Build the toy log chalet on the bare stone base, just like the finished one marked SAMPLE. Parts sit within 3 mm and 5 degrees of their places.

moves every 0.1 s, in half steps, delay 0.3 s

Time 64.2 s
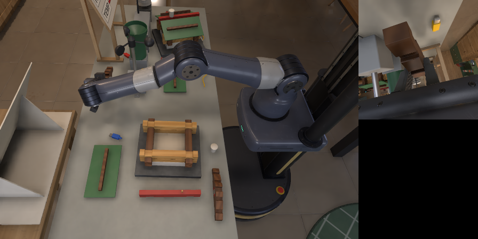C556 R435686422496556583400500495024e515622386

R551474412500504500500
R555474414
R556476416500502500500
R560478418500504500500
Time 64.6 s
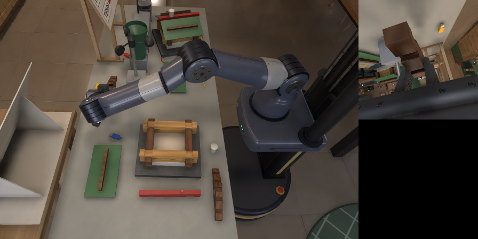C556 R444679402497556583400500497024e520613375

R564480418
R568482421
R570484424500502500500
R573486425
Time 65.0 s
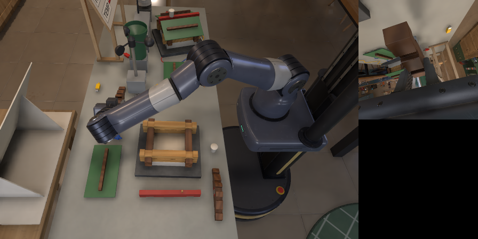C556 R456675383499556583400500499024e527606366

R574490427500504500500
R568498437
R558504452
R539512471
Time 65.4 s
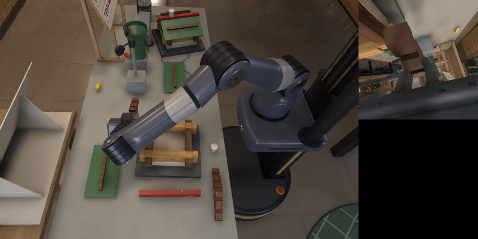C556 R471671366499556583400500500024e535600357

R522516486
R507512496
hold
hold
